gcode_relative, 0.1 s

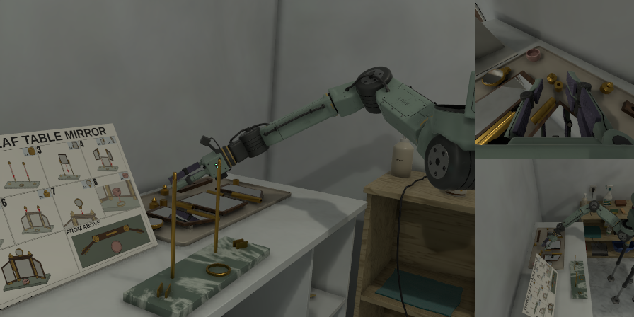R 941 -4 74, 65 57 -50, 66 -75 -1, 42. Base. Camera 122 1010 428, 51 -83 -21, -84 -53 5

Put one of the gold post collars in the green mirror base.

G91 G1 X1.6 Y-2.4 Z-1.6 A-0.6 B0.3 C0.9 S41.6
